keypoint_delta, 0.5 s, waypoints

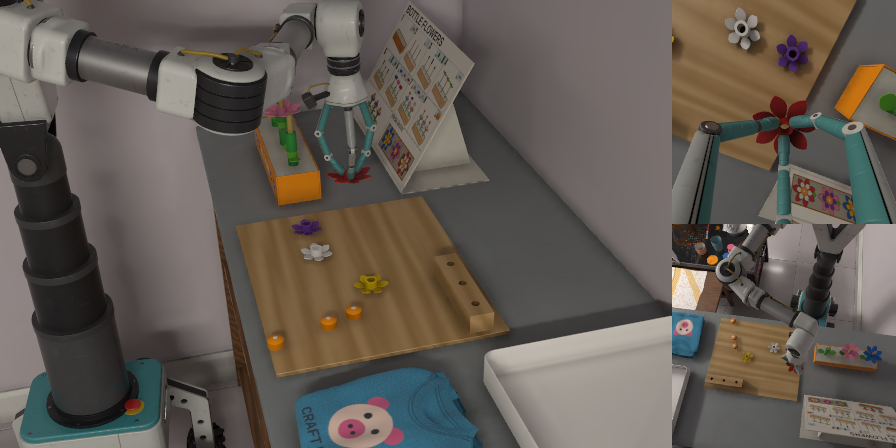R -13 801 1526, 1 100 0, -13 0 99, 16, tips 0 -13 198, 13 7 199, -13 7 199. Base. Camera 1709, -3 52 86, 100 5 0

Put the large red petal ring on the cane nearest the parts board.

R416401588496499514500499485t500510497i488493495m514491495 B500500500
